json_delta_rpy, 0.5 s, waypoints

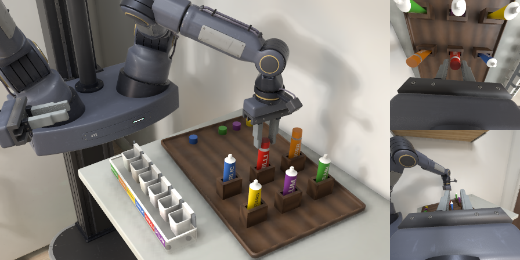R 418 -213 317, 42 90 15, 91 -42 0, 26. L 532 232 135, 0 0 -100, -13 -99 0, 32. Base. Camera 1215 -418 782, -70 45 -55, 55 83 -2

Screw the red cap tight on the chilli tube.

{"right": {"position": {"x": 0.2, "y": 0.7, "z": 0.0}, "rotation": {"roll": 0.0, "pitch": 0.1, "yaw": 0.0}}, "left": {"position": {"x": -0.1, "y": -0.6, "z": -0.6}, "rotation": {"roll": 0.4, "pitch": -0.5, "yaw": 29.5}}, "base": {"forward": 0.1, "left": 0.0, "turn_left": 0.0}}
